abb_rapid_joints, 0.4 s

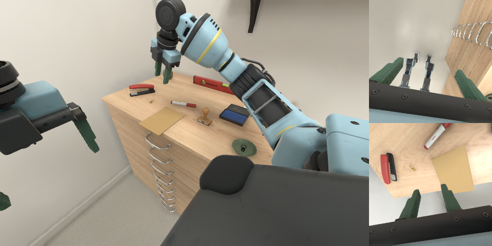R joints 118 58 -52 84 74 -107 -61, 589 -451 181, 34 -3 -94, -93 16 -34, 44. L joints 147 5 -86 87 115 -97 85, 430 -47 186, 0 0 -100, 0 -100 0, 110. Torso joints 344. Camera 187 -69 378, 47 -63 -62, -80 -60 0
T_ROB_R: MoveAbsJ [118.3,57.6,-52.1,84.0,73.9,-106.9,-60.8], vmax, fine, tool0;
T_ROB_R: g_MoveTo 44.0;
T_ROB_L: MoveAbsJ [147.1,5.2,-85.8,87.3,115.5,-97.2,84.8], vmax, fine, tool0;
T_ROB_L: g_MoveTo 110.0;
Set_torso [344.5];

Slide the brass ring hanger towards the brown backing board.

T_ROB_R: MoveAbsJ [122.1,49.1,-60.3,76.0,62.7,-109.5,-73.1], vmax, fine, tool0;
